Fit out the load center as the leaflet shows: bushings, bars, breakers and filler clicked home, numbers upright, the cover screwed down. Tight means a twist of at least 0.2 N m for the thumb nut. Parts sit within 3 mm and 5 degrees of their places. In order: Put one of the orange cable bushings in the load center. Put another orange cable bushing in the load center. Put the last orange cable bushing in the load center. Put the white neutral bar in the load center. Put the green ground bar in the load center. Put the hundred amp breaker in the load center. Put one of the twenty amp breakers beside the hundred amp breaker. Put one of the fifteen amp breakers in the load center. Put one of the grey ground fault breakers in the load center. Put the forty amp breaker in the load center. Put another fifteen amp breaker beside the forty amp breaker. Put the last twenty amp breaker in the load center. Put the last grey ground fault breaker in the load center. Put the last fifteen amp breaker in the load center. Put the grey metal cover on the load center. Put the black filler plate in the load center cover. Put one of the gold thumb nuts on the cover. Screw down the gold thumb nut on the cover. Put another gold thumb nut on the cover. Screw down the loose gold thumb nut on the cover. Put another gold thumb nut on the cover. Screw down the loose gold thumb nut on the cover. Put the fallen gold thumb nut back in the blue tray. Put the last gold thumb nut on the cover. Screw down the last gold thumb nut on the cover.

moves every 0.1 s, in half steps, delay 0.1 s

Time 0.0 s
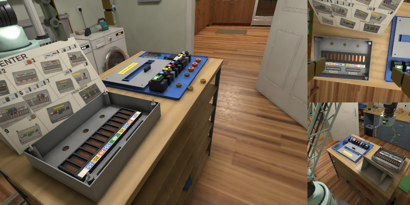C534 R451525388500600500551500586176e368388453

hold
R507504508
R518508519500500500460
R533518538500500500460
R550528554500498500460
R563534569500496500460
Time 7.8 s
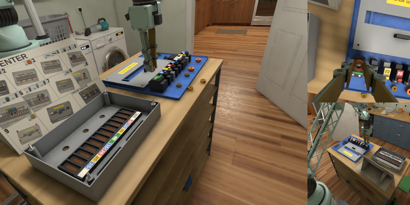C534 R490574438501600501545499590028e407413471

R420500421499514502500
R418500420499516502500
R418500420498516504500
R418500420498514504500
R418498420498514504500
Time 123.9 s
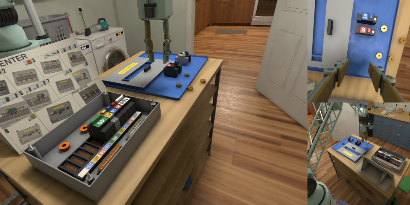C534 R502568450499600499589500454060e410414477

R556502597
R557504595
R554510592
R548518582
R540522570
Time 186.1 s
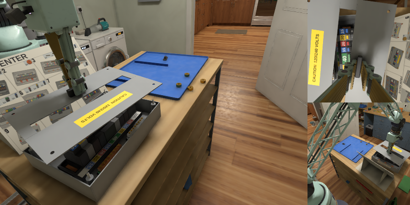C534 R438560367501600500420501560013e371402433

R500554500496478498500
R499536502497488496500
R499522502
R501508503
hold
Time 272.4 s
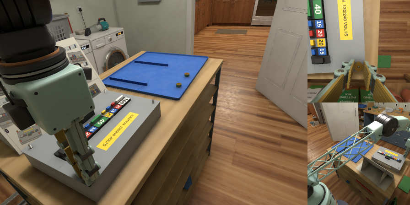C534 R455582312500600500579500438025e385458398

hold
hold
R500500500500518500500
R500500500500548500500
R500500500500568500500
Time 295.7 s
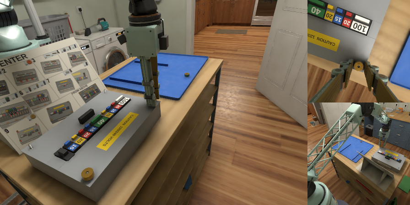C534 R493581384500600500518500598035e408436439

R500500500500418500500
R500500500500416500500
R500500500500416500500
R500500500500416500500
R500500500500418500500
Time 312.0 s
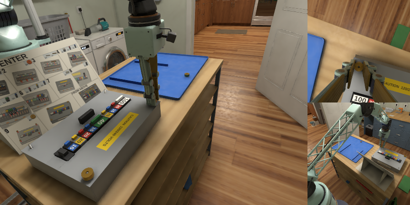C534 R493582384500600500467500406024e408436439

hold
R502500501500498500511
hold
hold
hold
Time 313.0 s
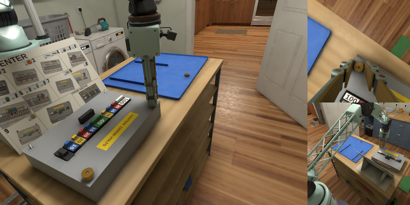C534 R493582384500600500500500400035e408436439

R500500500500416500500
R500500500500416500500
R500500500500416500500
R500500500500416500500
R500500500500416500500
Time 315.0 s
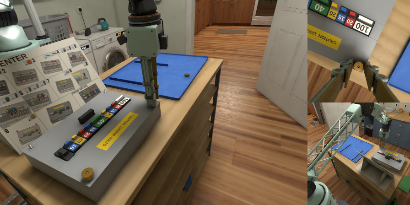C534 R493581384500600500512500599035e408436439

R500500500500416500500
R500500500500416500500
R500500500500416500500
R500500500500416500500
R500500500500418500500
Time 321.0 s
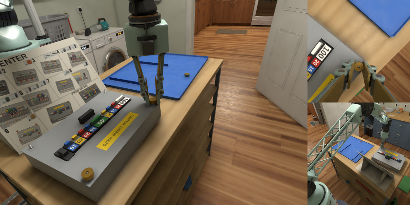C534 R493581384500600500600500500024e408436439

R502500501500586500500
R502500501500586500500
R502500501500584500500
R502500501500584500500
R502500501500586500500
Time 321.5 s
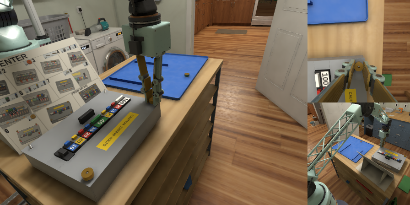C534 R493582384500600500573500432024e408436439

R502500501500574500500
R502500501500552500500
R502500501500534500500
R502500501500528500500
R502500501500528500500
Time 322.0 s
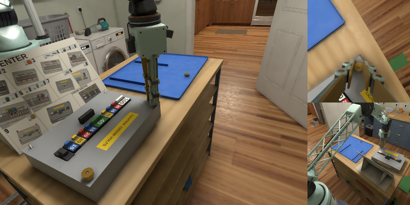C534 R493582384500600500531500405024e408436439

R502500501500530500500
R502500501500530500500
R502500501500530500500
R502500501500546500500
R502500501500568500500
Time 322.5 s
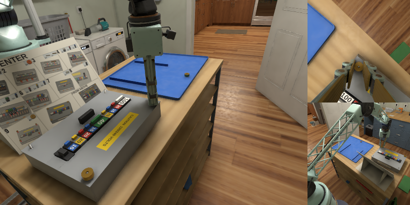C534 R493582384500600500504500400024e408436439

R502500501500572500500
R502500501500544500500
R502500501500516500500
hold
hold
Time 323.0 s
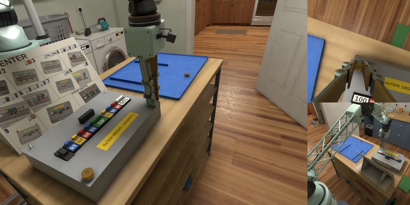C534 R493582384500600500466500406024e408436439

R502500501500500500511
hold
hold
hold
R498500499500490500500
R498500499500460500500
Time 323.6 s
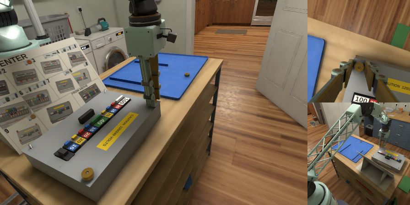C534 R493582384500600500466500406035e408436439

R500500500500432500500
R500500500500418500500
R500500500500414500500
R500500500500416500500
R500500500500416500500
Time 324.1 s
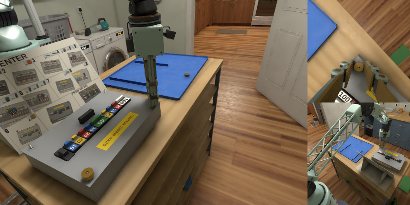C534 R493582384500600500521500402035e408436439

R500500500500416500500
R500500500500416500500
R500500500500416500500
R500500500500416500500
R500498500500418500500
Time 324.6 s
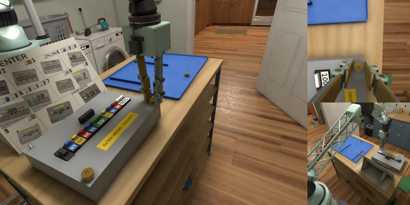C534 R493582384500600500583500444035e408436439

R500498500500418500500
R500500500500416500500
R500502500500416500500
R500500500500416500500
R500500500500418500500
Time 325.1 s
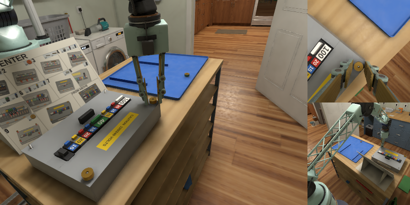C534 R493581384500600500599500515035e408436439

R500500500500416500500
R500500500500416500500
R500500500500416500500
R500500500500418500500
R500500500500416500500
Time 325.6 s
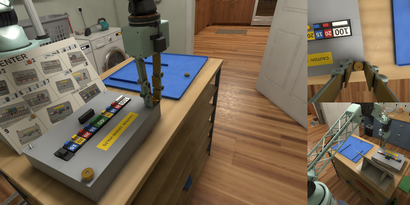C534 R493581384500600500562500579035e408436439

R500500500500416500500
R500498500500416500500
R500500500500416500500
R500500500500418500500
R500500500500418500500
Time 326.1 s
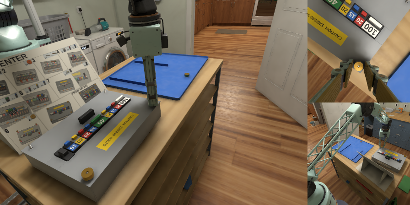C534 R493581384500600500490500600035e408436439

R500500500500416500500
R500500500500416500500
R500500500500416500500
R500500500500416500500
R500500500500416500500
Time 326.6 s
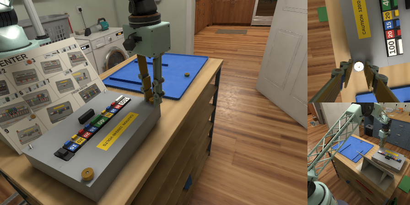C534 R493581384500600500425500566035e408436439

R500500500500418500500
R500498500500418500500
R500500500500416500500
R500500500500416500500
R500500500501418498500
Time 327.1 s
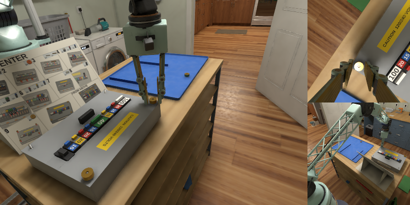C534 R493581384500600500400500497035e408436439

R500500500501444498500
R500500500500476500500
hold
hold
R500500500500502500465
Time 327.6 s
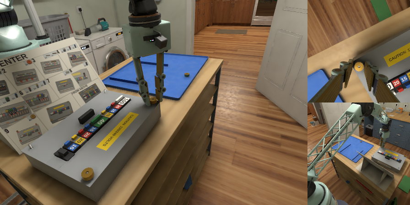C534 R493581384500600500410500457035e408436439

R500500500
hold
hold
hold
hold
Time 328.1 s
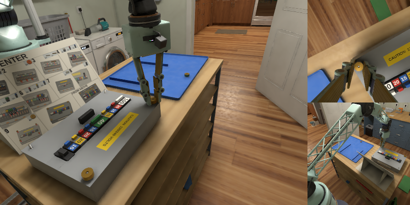C534 R493581384500600500409500458024e408436439

R502500501500502500500
R502500501500528500500
R502500501500562500500
R502500501500582500500
R502500501500588500500
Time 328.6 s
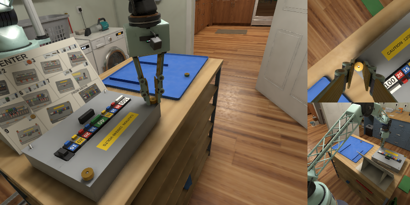C534 R493581384500600500401500485024e408436439

R502500501500588500500
R502500501500588500500
R502500501500588500500
R502500501500588500500
R502500501500588500500
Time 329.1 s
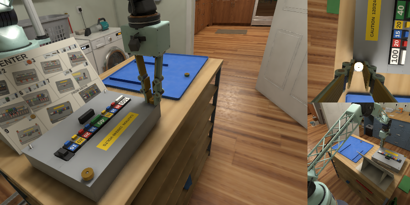C534 R493581384500600500419500559024e407436439

R502500501500588500500
R502500501500588500500
R502500501500588500500
R502500501500588500500
R502500501500588500500
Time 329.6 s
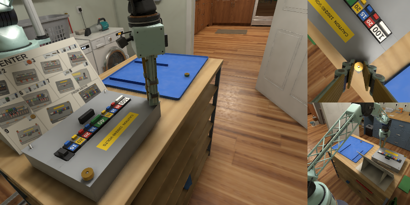C534 R493581384500600500484500599024e407436439

R502500501500588500500
R502500501502588501500
R502500501502588501500
R502500501500588500500
R502500501500588500500
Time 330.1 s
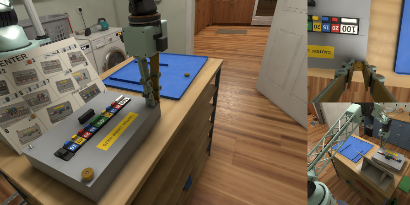C534 R493581384500600500558500581024e408436439

R502500501500588500500
R502500501500588500500
R502500501500588500500
R502500501500588500500
R502500501500588500500
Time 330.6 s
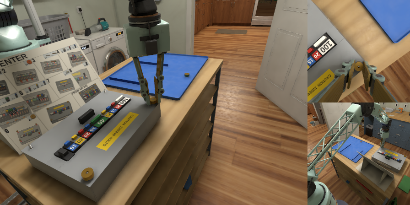C534 R493581384500600500599500517024e408436439

R502500501500588500500
R502500501500586500500
R502500501500588500500
R502500501500582500500
R502500501500572500500
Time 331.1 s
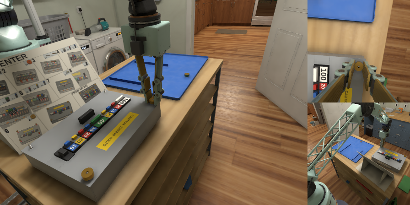C534 R493581384500600500582500443024e408436439

R502500501500562500500
R502500501500558500500
R502500501500556500500
R502500501500556500500
R502500501500558500500
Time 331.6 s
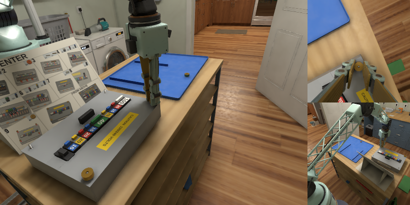C534 R493582384500600500541500409024e408436439

R502500501500558500500
R502500501500550500500
R500500500500530500500
R500500500500514500500
hold
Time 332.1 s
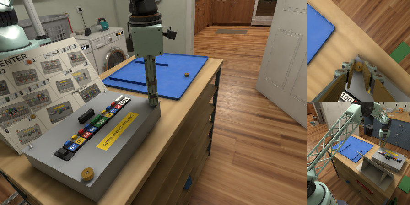C534 R493582384500600500507500400025e408436439

hold
R499500502500504500517
hold
hold
hold
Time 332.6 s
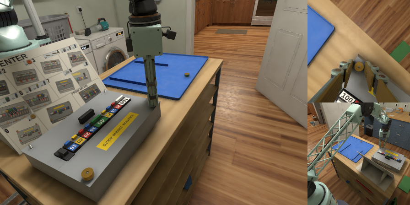C534 R493582384500600500505500400042e408436439

hold
hold
R501484498
R503468504500496500500
R511452523501480498500
R524454549500460500500
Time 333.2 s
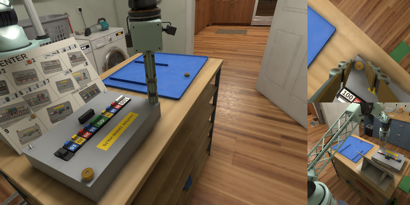C534 R493577385500600500507500400042e407434440

R538468575500446500500
R548488591499438502500
R551506599501436503500
R553514600502436501500
R549514598500436500500
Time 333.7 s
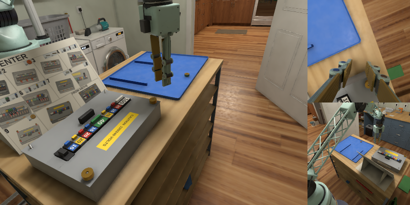C534 R504573405500600500555500416042e411431451

R549516598501436498500
R551516599503438499500
R552516597503438499500
R552516597502436501500
R548516600501436498500
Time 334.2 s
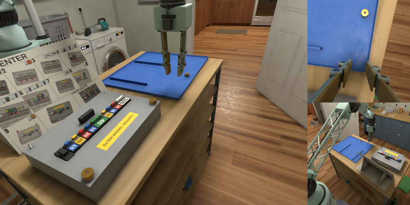C534 R517577430499600500591500459042e420434465

R549518598501436498500
R549518598501436498500
R551520594503438499500
R546524590503440499500
R539530578501448498500
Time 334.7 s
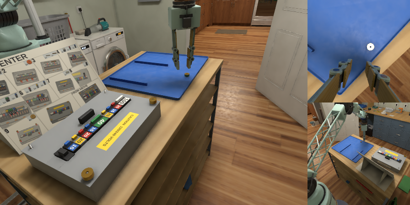C534 R530581455499600499599501515042e428441480

R534534564501454498500
R524540544501464498500
R515540525504472497500
R506534511504484497500
R501522503
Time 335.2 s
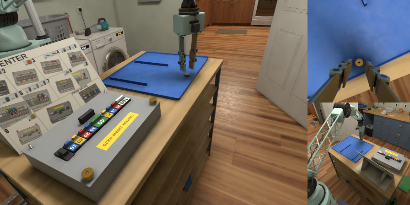C534 R536590468499600500587501548042e435450488

R500512500
R500502500
hold
hold
R498508499
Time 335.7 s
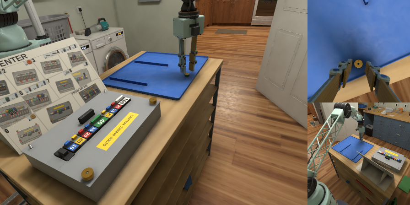C534 R537593468500600500587500549042e435451487

R497518501
R497524501
R499524502498500499500
R500520500
R500514500
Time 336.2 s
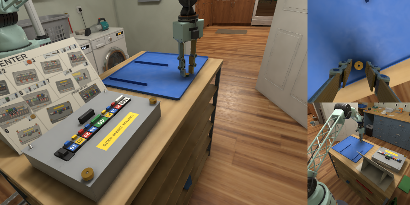C534 R536597468500600500587500549042e436453487

hold
R500502500
R500500500500500500460
R500500500500500500460
R500500500500500500460
R500500500500500500462
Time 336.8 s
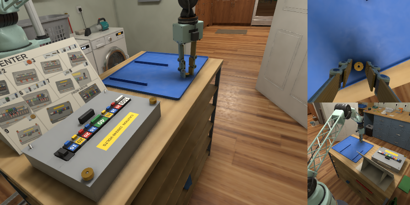C534 R536599468500600500587500549038e436454488

hold
hold
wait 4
R500484500
R495466496500494500500
R477446478500480500500
